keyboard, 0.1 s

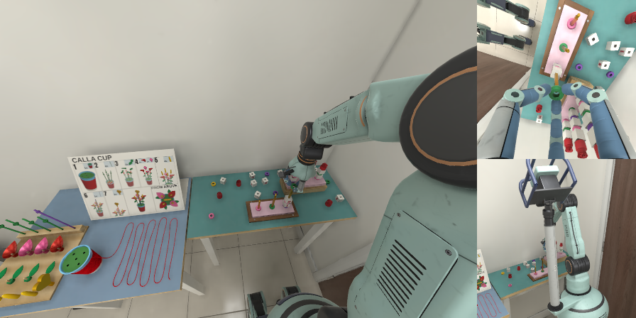R 224 532 367, -1 100 0, 7 0 100, 21, tips 0 -19 146, 16 9 146, -16 9 146. Base. Camera 1523, 0 72 69, 100 0 0

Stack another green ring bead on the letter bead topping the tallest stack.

> f12 x14
